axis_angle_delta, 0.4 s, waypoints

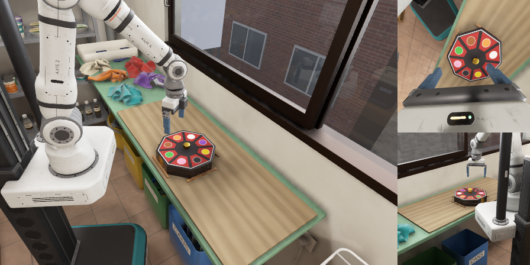R 420 103 1041, 0 0 -100, 47 88 0, 110. Base. Camera 397 -691 1601, 12 79 -61, 99 -10 6

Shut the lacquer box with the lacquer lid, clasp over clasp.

done
